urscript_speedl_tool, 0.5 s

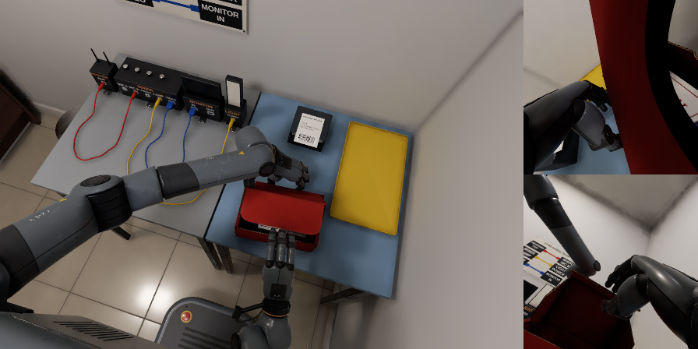R 63 757 185, 9 20 98, 5 -98 20, 24, tips 17 26 123, 25 67 125, 6 67 124, -14 67 121. L 106 874 377, 0 100 4, -99 0 11, 60, tips 17 -8 124, 27 -85 125, 6 -85 125, -16 -85 121. Base. Camera 950, 4 91 42, 100 -4 0

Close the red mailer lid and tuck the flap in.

speedl(in_tool([-0.011, 0.103, -0.021, 0.41, 0.21, 0.07]), a=5) # right
rq_move(106) # right
set_thumb([0.000, -0.031, 0.000]) # right
set_index([0.003, 0.029, -0.001]) # right
set_middle([0.000, 0.031, -0.001]) # right
set_ring([-0.003, 0.030, 0.001]) # right
speedl(in_tool([0.000, 0.000, 0.000, 0.00, 0.00, 0.00]), a=5) # left
rq_move(84) # left
set_thumb([-0.001, 0.005, 0.000]) # left
set_index([0.000, -0.004, 0.000]) # left
set_middle([0.000, -0.006, 0.000]) # left
set_ring([0.000, -0.007, 0.000]) # left
set_base([0.000, 0.000, 0.000])
